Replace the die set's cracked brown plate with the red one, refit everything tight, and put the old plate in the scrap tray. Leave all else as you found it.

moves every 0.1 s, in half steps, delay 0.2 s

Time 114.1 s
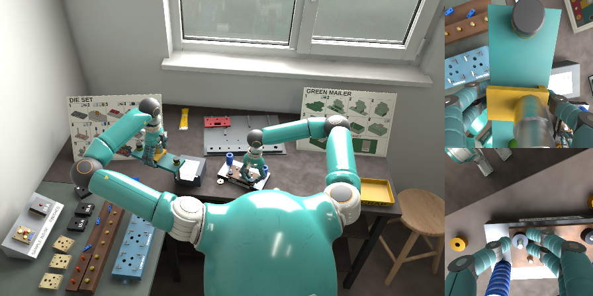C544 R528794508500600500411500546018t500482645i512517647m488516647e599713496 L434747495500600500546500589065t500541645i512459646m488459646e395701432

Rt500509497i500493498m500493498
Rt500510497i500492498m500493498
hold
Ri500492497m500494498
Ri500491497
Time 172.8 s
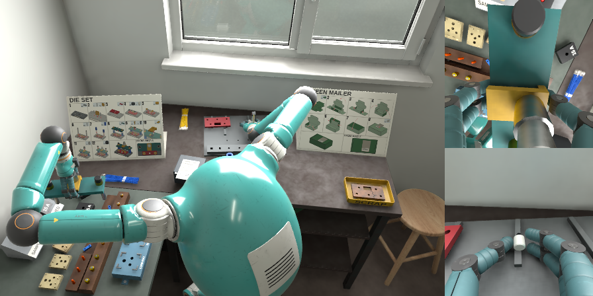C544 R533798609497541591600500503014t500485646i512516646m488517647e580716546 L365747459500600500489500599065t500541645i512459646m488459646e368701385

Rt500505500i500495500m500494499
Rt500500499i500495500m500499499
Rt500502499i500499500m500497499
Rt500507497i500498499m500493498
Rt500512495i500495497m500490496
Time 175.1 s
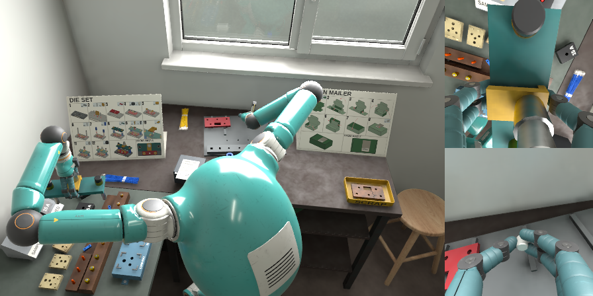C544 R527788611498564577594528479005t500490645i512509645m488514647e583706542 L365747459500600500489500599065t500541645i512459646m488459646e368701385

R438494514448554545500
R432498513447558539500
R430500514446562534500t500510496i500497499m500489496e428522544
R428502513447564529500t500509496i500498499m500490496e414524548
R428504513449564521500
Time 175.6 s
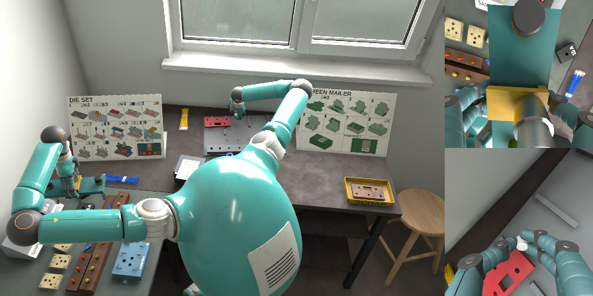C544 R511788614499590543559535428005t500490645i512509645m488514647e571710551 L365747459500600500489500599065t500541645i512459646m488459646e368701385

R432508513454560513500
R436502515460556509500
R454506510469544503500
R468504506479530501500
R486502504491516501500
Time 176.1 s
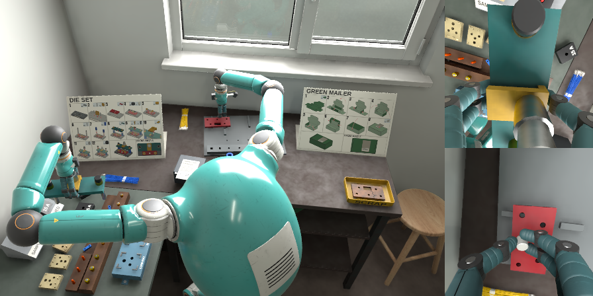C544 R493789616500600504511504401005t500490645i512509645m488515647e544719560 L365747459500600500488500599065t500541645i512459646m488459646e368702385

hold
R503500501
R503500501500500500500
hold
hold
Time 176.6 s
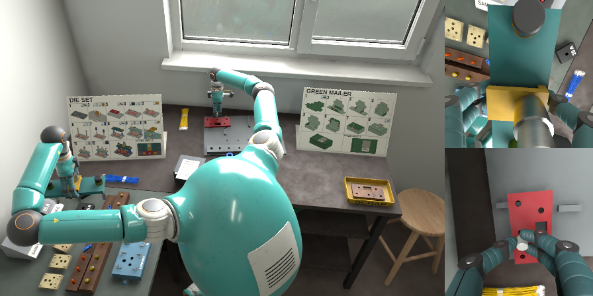C544 R491790617499600500503500400005t500490645i512509645m488515647e539720560 L365747459500600500489500599065t500541645i512459646m488459646e368702385

R504504500499498510500
R506508501500498522500
R506508501500498526500
R504508500499498524500
R503508501499498520500
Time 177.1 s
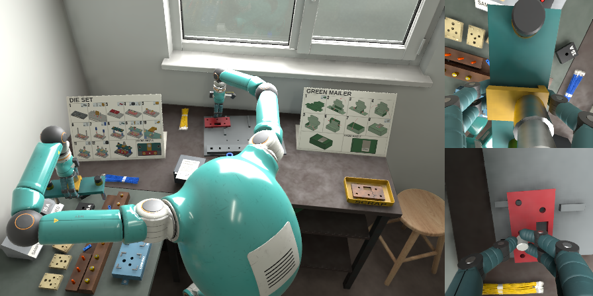C544 R491791617485599499505500400005t500490645i512509645m488515647e545721560 L365747459500600500489500599065t500541645i512459646m488459646e368702385

R501508502500498514500
R501506502
R503502501
R502498499501500502500
hold
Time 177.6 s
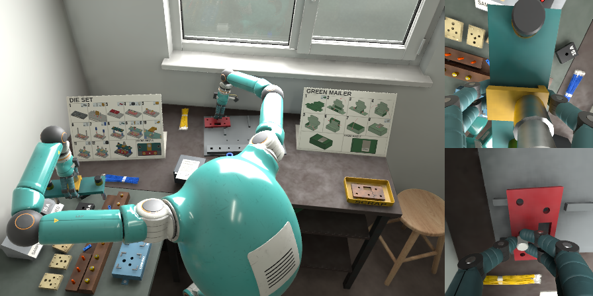C544 R491793617477597499506500400005t500490645i512509645m488515647e549723559 L365747459500600500489500599065t500541645i512459646m488459646e368702385

hold
hold
hold
R500502500
hold
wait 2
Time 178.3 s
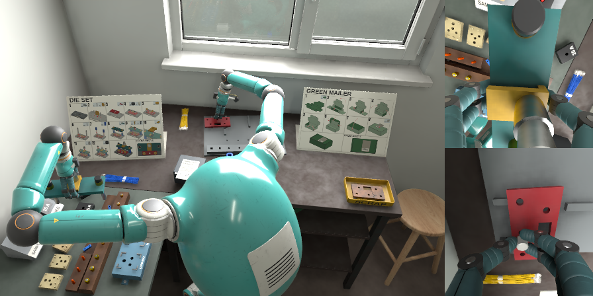C544 R491793617476597499506500400005t500490645i512509645m488515647e550723559 L365747459500600500489500599065t500541645i512459646m488459646e368702385

R502504499
R502508499
R502510499
R503508501
R502510499
R502512499t500510496i500498500m500488496
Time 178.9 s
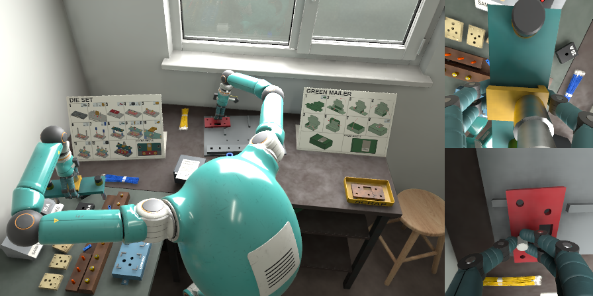C544 R491794617476597499506501400004t500490645i512509645m488515647e549724559 L365747459500600500489500599065t500541645i512459646m488459646e368702385

R502510499t500511495i500497499m500487495
Rt500512494i500496499m500486494
hold
hold
hold
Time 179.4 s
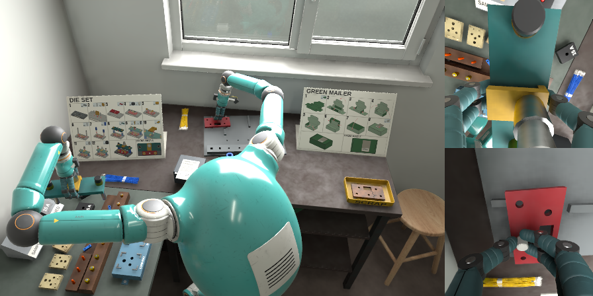C544 R491795617476597499506501400004t500491645i512509645m488514647e549724559 L365747459500600500489500599065t500541645i512459646m488459646e368702385

hold
hold
hold
hold
hold
hold
hold
hold
hold
hold
hold
hold
hold
hold
hold
hold
Ri500497500m500486494
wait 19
Ri500498500m500485494
hold
hold
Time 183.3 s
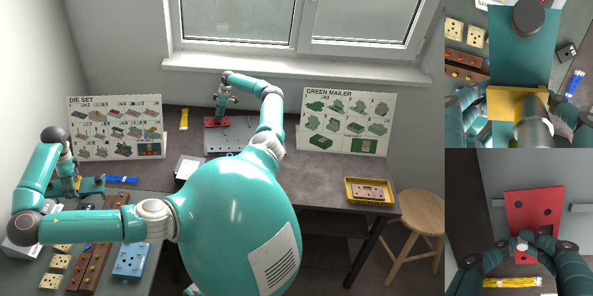C544 R491795617476597499506501400004t500491645i512509645m488514647e549724559 L365747459500600500489500599065t500541645i512459646m488459646e368702385

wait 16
Rt500513494i500499501
hold
hold
hold
hold
hold
hold
hold
hold
hold
hold
hold
hold
R503506501t500508497m500491497
R503502501t500501499i500499500m500498499
Rt500499500i500501500m500501500
Rt500498500i500503500m500502500
Rt500497500i500505500m500503500
R502500499501500497500t500492500i500508501m500506500
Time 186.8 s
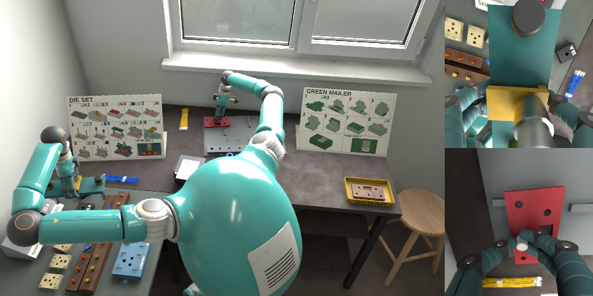C544 R491795617476597499506500400007t500489645i512509645m488516647e549724559 L365747459500600500489500599065t500541645i512459646m488459646e368702385

R501498497500498488500t500491500i500513502m500508500
R498498497499496477500t500493500i500513502m500506500
R496496498502496470500t500496500i500511501m500500499
R496496498503496472500i500503501
R500496500501498483500i500498500e469492501
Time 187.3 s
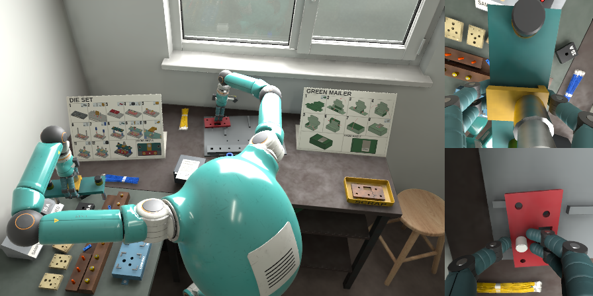C544 R491795616488599499508499400027t500479645i512522646m488524647e543723560 L365747459500600500488500599065t500541645i512459646m488459646e368702385

hold
hold
hold
Ri500499500
R499498498501500497500
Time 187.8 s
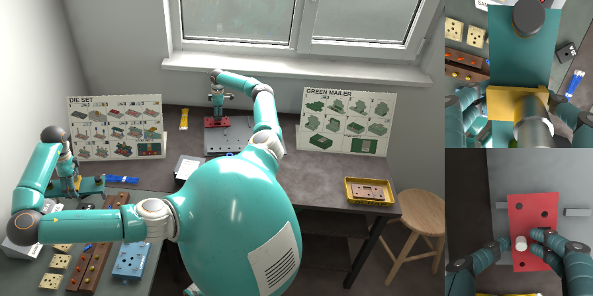C544 R491794616498600499509499400027t500478646i512522647m488522646e539722560 L365747459500600500489500599065t500541645i512459646m488459646e368701385

R496498498504500483500
R492500498504500473500
R493500500503500479500
hold
hold
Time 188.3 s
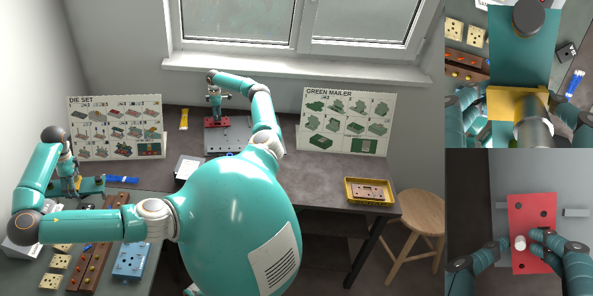C544 R490794616512599501509500400026t500478646i512521647m488522646e532723560 L365747459500600500488500599065t500541645i512459646m488459646e368701385

hold
hold
hold
Rt500505500i500495500m500496500
hold
Rt500505500i500495500m500496501
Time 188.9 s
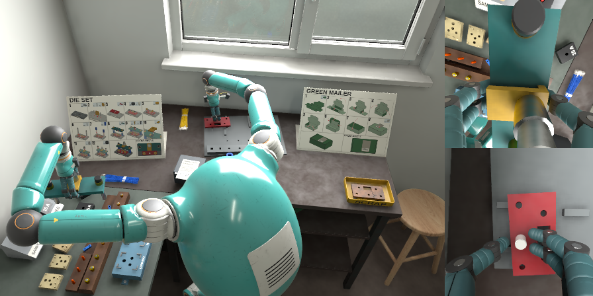C544 R490794616513599501509500400024t500479646i512520647m488521646e531723560 L365747459500600500489500599065t500541645i512459646m488459646e368701385

Rt500505500i500495500m500496500
Rt500505500i500495500m500495500
Rt500505500i500495500m500495500
Rt500505500i500495500m500495500
Rt500500499i500495500m500495500
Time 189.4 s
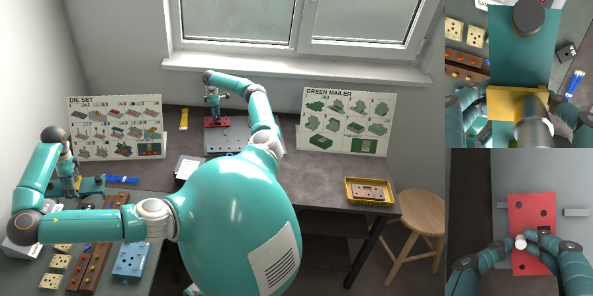C544 R490794616512599502509500400011t500486646i512513647m488515646e531723560 L365747459500600500489500599065t500541645i512459646m488459646e368701385

Rt500499500i500494500m500500499
Rt500505498i500497499m500497499
Rt500511496i500496497m500494497
Rm500494498
hold
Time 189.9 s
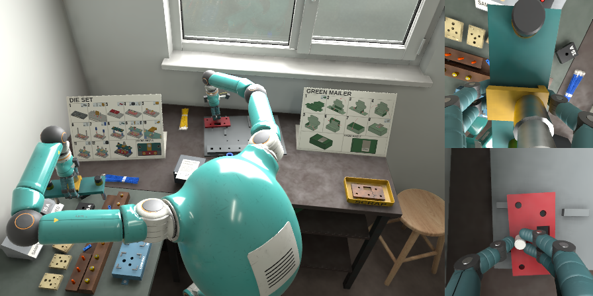C544 R490794616512599502509500400007t500487646i512509647m488513647e532723560 L365747459500600500489500599065t500541645i512459646m488459646e368701385

Rm500493497
Rm500492497
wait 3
R502498499i500496499
Rm500491497
Rt500509497
Ri500496498
Rt500509496
Rm500490496
R503498501499500503500t500509496
R506498501497500514500i500495498
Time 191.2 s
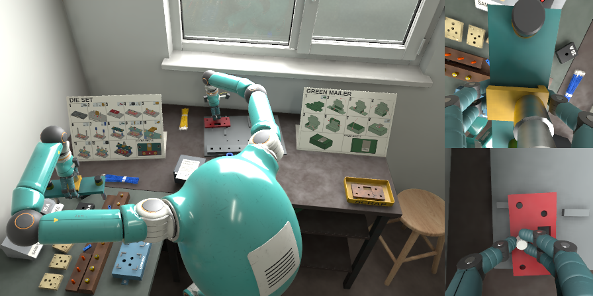C544 R490794616512599501509500400004t500490645i512508646m488514647e532723560 L365747459500600500489500599065t500541645i512459646m488459646e368701385

R510496501497500525500
R509498499499500520500t500510496m500489496
R504498500
hold
hold
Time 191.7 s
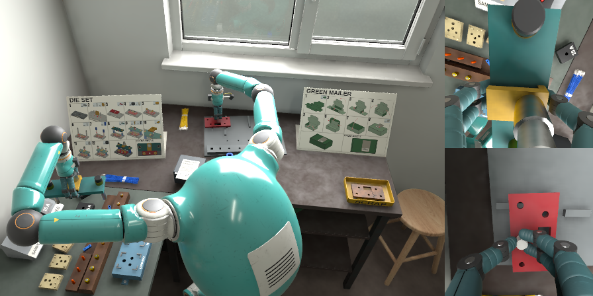C544 R491794616500600500509500400004t500490645i512508646m488514647e539722560 L365747459500600500489500599065t500541645i512459646m488459646e368701385

hold
R502502499
R501506497501500502500
R501510497
R501514497
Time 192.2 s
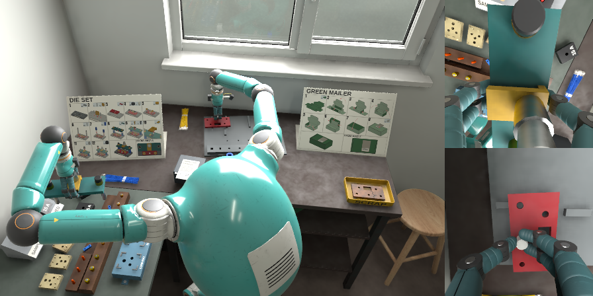C544 R491794616499600500509501400004t500490645i512508646m488513647e539723560 L365747459500600500489500599065t500541645i512459646m488459646e368701385

R499516498
R500516500
hold
hold
hold
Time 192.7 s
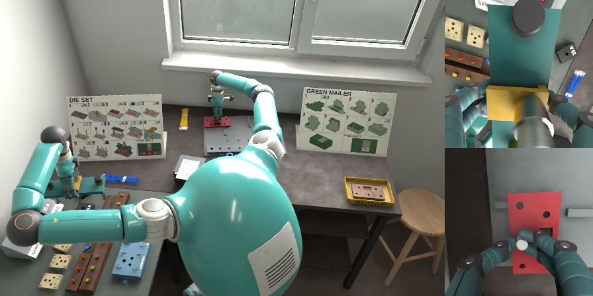C544 R491795616499600501509501400004t500490645i512508646m488513647e539723560 L365747458500600500489500599065t500541645i512459646m488459646e368701385

R501512497t500505498i500498499m500495498
R501508497t500499500i500499500m500499500
R502504499t500498500i500502500m500501500
R502500499t500497500i500503500m500503500
Rt500497500i500505500m500505500
R500496500t500492500i500511501m500509500
R502484499t500484500i500521501m500516500
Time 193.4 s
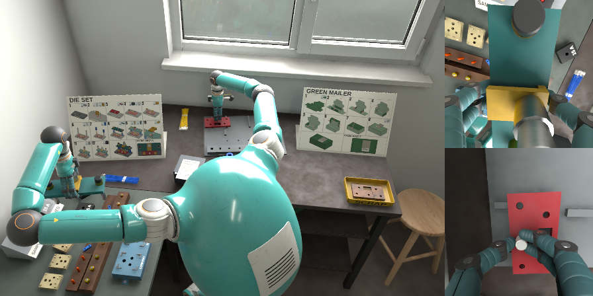C544 R491795616499600500509501400009t500487645i512509645m488515646e539723560 L365747459500600500489500599065t500541645i512459646m488459646e368701385

R501472497500504500500t500478500i500525501m500521500
R502470496500516500500t500475500i500526500m500525500
R503478498500532500500t500479500i500520500m500519500e504482500
R505486497500558500500m500510500e503484501
R502490496500578500500e503492501
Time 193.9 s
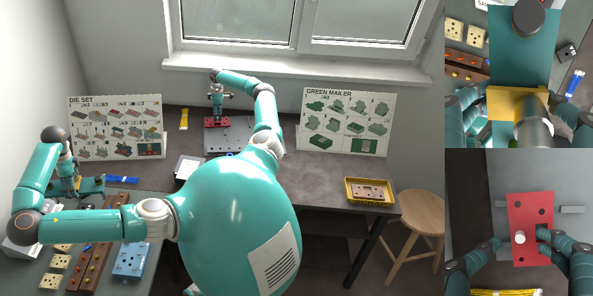C544 R491790616499600501497501400070t500457646i512542647m488544647e541720560 L365747459500600500489500599065t500541645i512459646m488459646e368701385

R502492496500588500500e503496501
R504494495499590498500e502494499
R504492495500592500500
R506496494500590500500
R506498494500590500500
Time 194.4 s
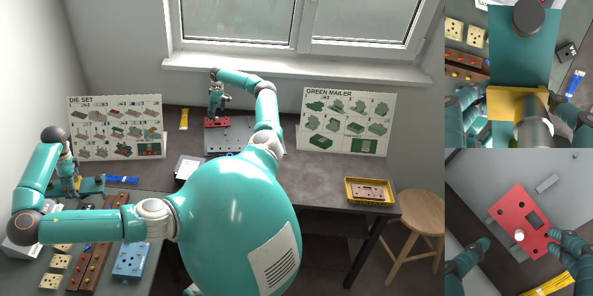C544 R492788615500600500433500425080t500451646i512547647m488547647e542718560 L365747459500600500489500599065t500541645i512459646m488459646e368701385

R505498492498592501500e508490497
R505500492498592501500
R505500492500590500500
R506504491500592500500
R506502494500590500500
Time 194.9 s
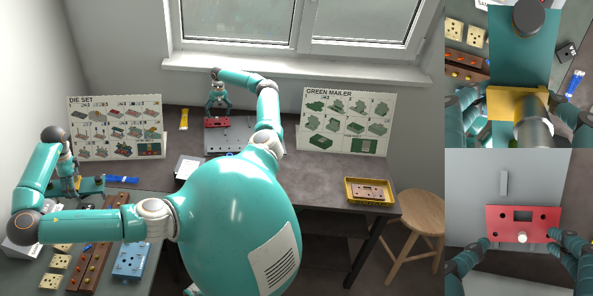C544 R492787613499600500400499500080t500451646i512547647m488547647e544716559 L365747459500600500489500599065t500541645i512459646m488459646e368701385

R506502494500590500500e506490498
R503504493500590500500
R504506495501592502500
R504508495500590500500
R503508498500590500500
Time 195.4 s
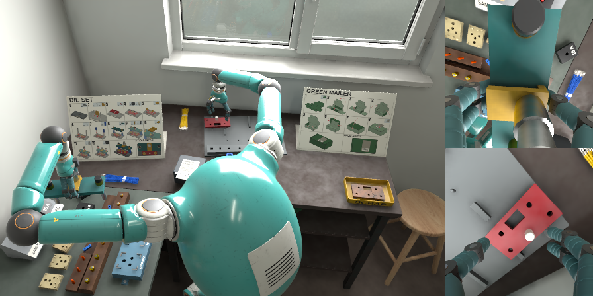C544 R493788611499600500433499574080t500451646i512547647m488547647e546715559 L365747459500600500489500599065t500541645i512459646m488459646e368701385

R502508499500584500500
R502504499500554500500
hold
hold
R503500501502500499500
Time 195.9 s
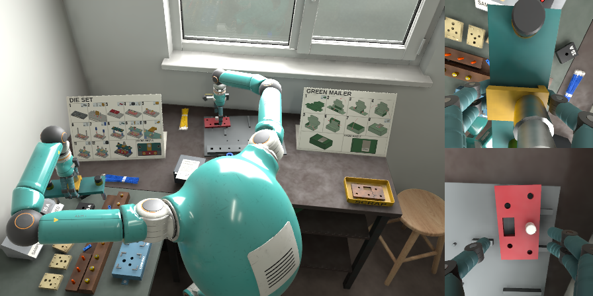C544 R494790611499600500492500600080t500451646i512547647m488547647e546716559 L365747459500600500489500599065t500541645i512459646m488459646e368701385

hold
hold
R500510500
R498520501e493500500
R498530501e491506501
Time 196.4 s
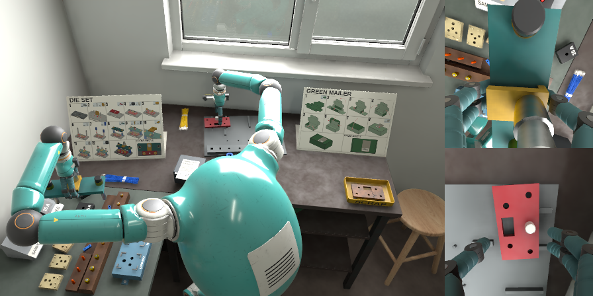C544 R494790611500600501492499600080t500451646i512547647m488547647e546716559 L365747459500600500489500599065t500541645i512459646m488459646e368701385

R498530501
R502528499
R502520499
R500512500
hold
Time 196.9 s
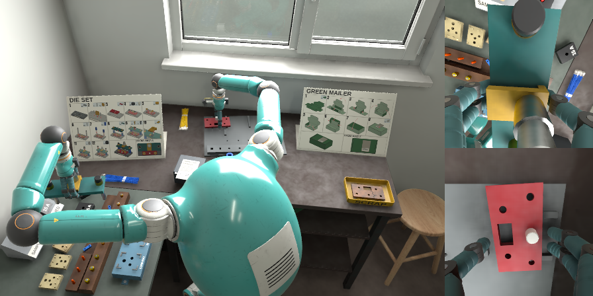C544 R493797611500600501492499600080t500451646i512547647m488547647e544719560 L365747459500600500489500599065t500541645i512459646m488459646e368701385

hold
hold
Rt500506500i500495500m500495500
hold
Ri500495500
Ri500495500m500495500
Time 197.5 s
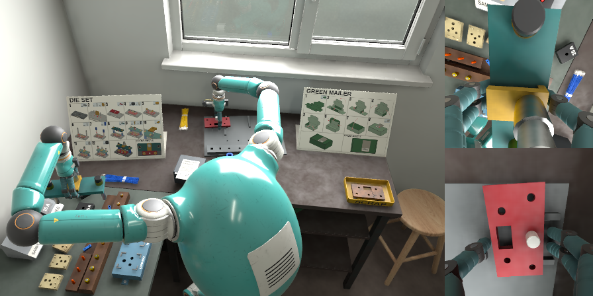C544 R493798611500600501492499600071t500455646i512544647m488544647e544719560 L365747459500600500489500599065t500541645i512459646m488459646e368701385

Rt500497500i500495500m500495500
Ri500495500m500495500
Rt500504500i500497500m500497500
Rt500515499i500491499m500491499
Rt500524496i500484497m500485497
Rt500526495i500481496m500481496
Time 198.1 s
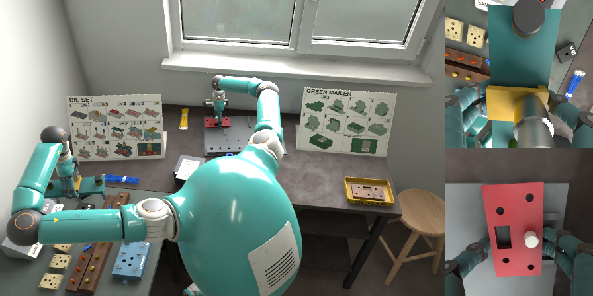C544 R493798611500600501492499600067t500455646i512539647m488539647e544719560 L365747459500600500489500599065t500541645i512459646m488459646e368701385

Rt500526495i500479496m500479496
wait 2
R503486501
R502468499500496500500
R503446498501476502500
R506432491500454500500
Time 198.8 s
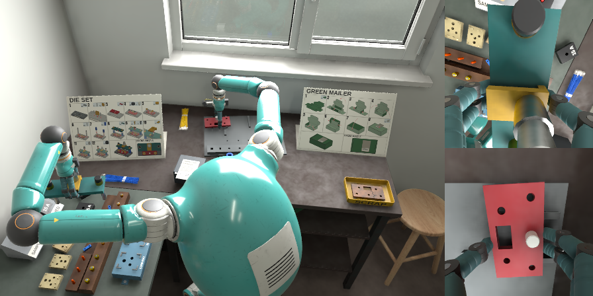C544 R493796611500600501491499600064t500457646i512538647m488538647e545718559 L365747459500600500489500599065t500541645i512459646m488459646e368701385

R517434475500438500500
R528448458500430500500
R544466439500420500500e574466479
R552480422498410501500e582466469
R557488414498404501500e582470464
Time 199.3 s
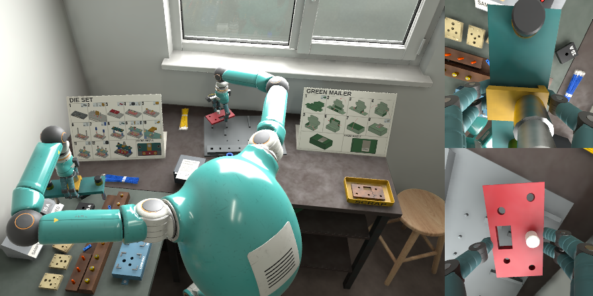C544 R499782603499600502438498578064t500457646i512538646m488538647e557710556 L365747459500600500489500599065t500541645i512459646m488459646e368701385

R557492414497404499500
R557492414497404499500
R557492414497404499500
R558490416498404501500
R558492413498402501500
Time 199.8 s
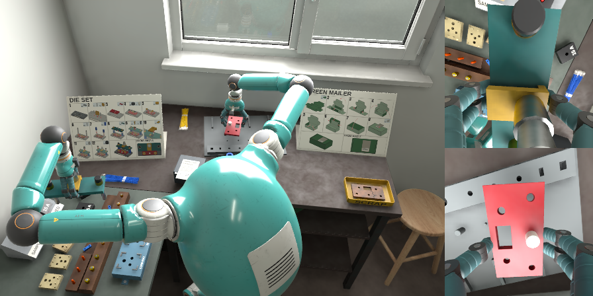C544 R514779580499600501400499501064t500457646i512538646m488538647e578702545 L365747459500600500489500599065t500541645i512459646m488459646e368701385

R557492414499404498500
R556490417499406498500
R552490422497412499500e550480437
R544492431498426501500
R533494451500452500500
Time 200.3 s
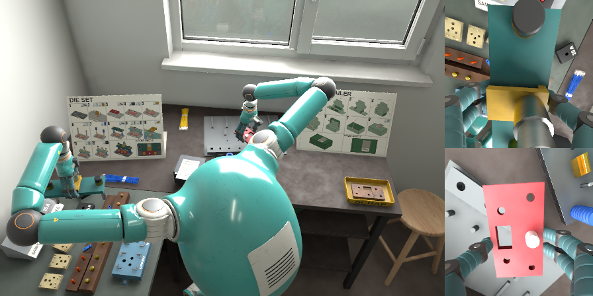C544 R529777557500600500435500424064t500457646i512538646m488538647e594695528 L365747459500600500489500599065t500541645i512459646m488459646e368701385

R523498469499478498500
R511498484
hold
hold
hold
